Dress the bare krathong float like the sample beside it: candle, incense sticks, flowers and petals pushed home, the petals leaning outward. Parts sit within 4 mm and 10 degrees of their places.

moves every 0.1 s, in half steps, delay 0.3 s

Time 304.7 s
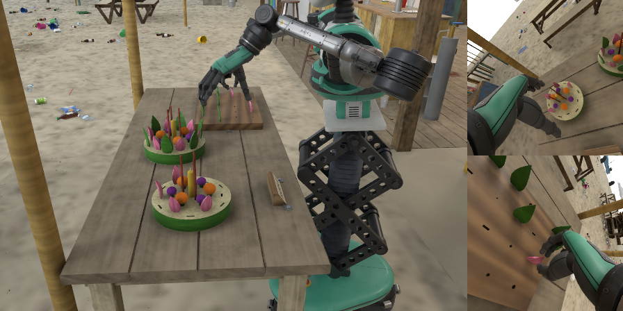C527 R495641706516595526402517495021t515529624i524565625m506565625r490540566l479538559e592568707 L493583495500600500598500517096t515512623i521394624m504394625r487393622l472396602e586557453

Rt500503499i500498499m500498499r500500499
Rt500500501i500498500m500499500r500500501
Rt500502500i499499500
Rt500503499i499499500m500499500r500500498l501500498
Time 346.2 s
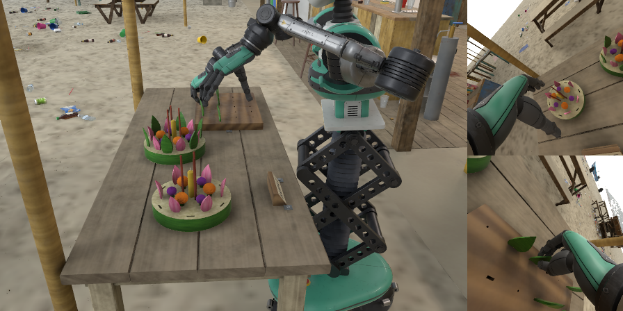C527 R463644662507596526401509495005t515535625i524555625m506555626r490540566l478539560e553571697 L494583494500600500598500520096t515512623i521394624m504394625r487393622l472396602e588557454

Ri499496498r500500497l500500498
Rr500500497l500500498
Rr500500497l500501498
hold
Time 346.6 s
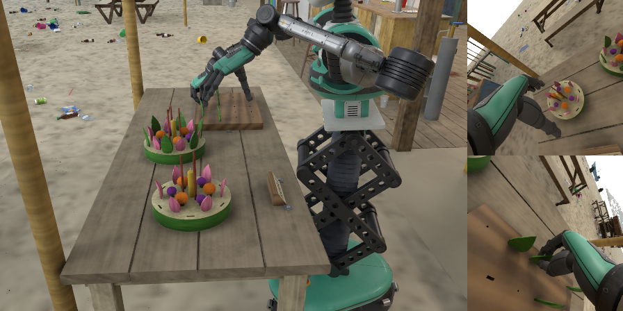C527 R463644662507596526401509495003t515538624i524555626m507557625r490540563l479539557e553571697 L494583494500600500598500520096t515512623i521394624m504394625r487393622l472396602e588557454

R500498500
R500488500r500501499l500501499
R500474500
R500464500500502498500e502482502
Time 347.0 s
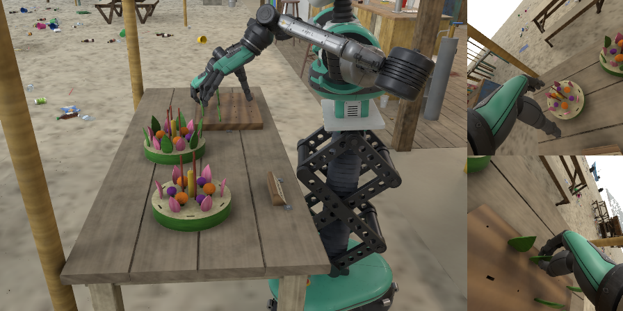C527 R463644662507596526401509495003t515537624i524555625m507557625r490540560l479540555e553571697 L494583494500600500598500520096t515512623i521394624m504394625r487393622l472396602e588557454

R500458500500506498500e502478502
R500444500500514500500e496478498
R498430500500524500500e494476496
R498416500500530500500e486470489
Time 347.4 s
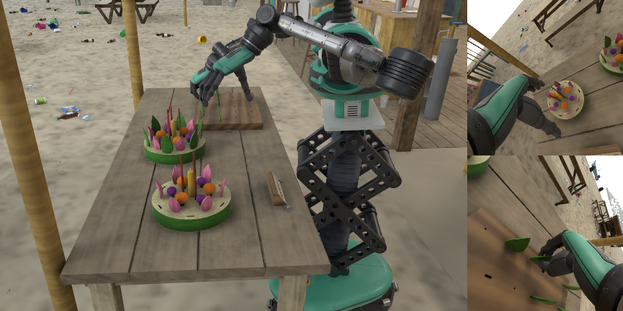C527 R463638662508596526401509496003t515538624i524555625m507557625r490541559l478541554e553569697 L494583494500600500598500520096t515512623i521394624m504394625r487393622l472396602e588557454

R498408500502532500500
R498404500502534500500
R496404498500534500500
R494406498500534500500
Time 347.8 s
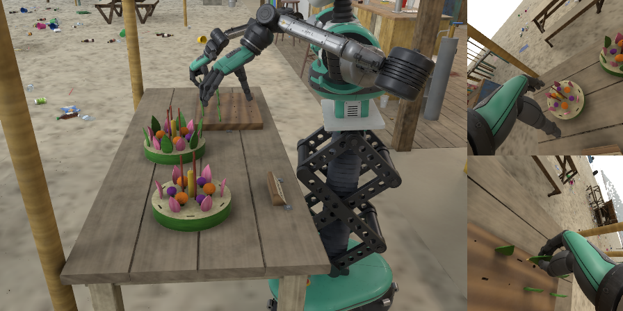C527 R463623662512596524401509514003t515538624i524555625m507557625r490541559l478541554e552564696 L494583494500600500598500520096t515512623i521394624m504394625r487393622l472396602e588557454

R492410496500534500500e473460471
R488424492502528500500e471460467
R488442490502522498500
R492468494t501506498i500497499m499496498
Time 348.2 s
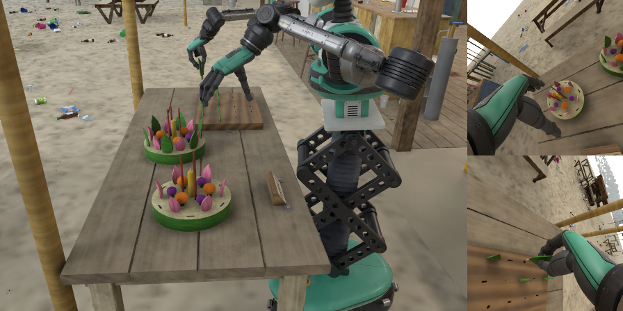C527 R462603662517596520408509538003t515538624i524555625m507557625r490541559l478541554e548557692 L494584494500600500598500520096t515512623i521394624m504394625r487393622l472396602e588557454

R496488498500504500500
hold
hold
hold
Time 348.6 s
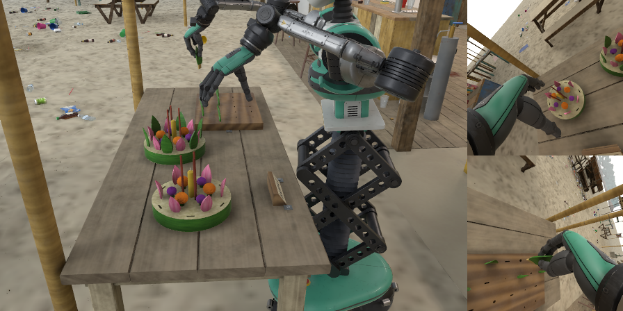C527 R461592660521596518414509550003t515538624i524555625m506556625r490541559l478541554e543551687 L493584494500600500598500520096t515512623i521394624m504394625r487393622l472396602e588557454

B500504505
B500512513
B500522522
B500530530
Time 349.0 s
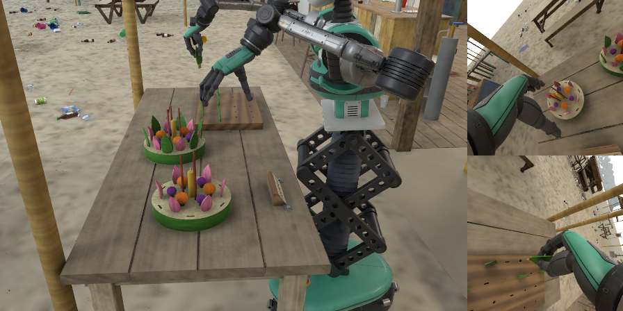C527 R460592660520596518414509550003t515537624i524555625m506556625r490541559l478541554e543551687 L494583494500600500598500520096t515512623i521394624m504394625r487393622l472396602e588557454

B500538538
B499545545
B499550551
B498553555
